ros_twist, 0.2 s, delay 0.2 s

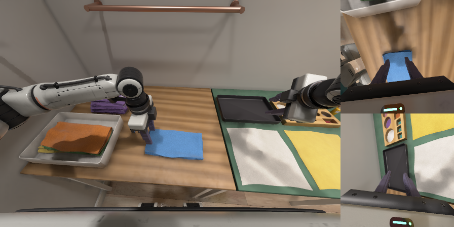R 469 -412 941, 56 -23 -79, -74 29 -61, 44. L 391 84 847, -1 -7 -100, 100 -8 -1, 55. Base. Head 0 50. Camera 147 0 1278, 64 0 -77, 0 -100 0

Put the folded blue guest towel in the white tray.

right_twist: {linear: {x: 0.008, y: 0.009, z: 0.000}, angular: {x: 0.00, y: 0.00, z: 0.02}}
right_gripper: {position: 0.044}
left_twist: {linear: {x: 0.007, y: -0.032, z: 0.000}, angular: {x: 0.00, y: 0.00, z: -0.08}}
left_gripper: {position: 0.055}
cmd_vel: {linear: {x: 0.000, y: 0.000}, angular: {z: 0.11}}
head: {pan: 0.00, tilt: 0.00}
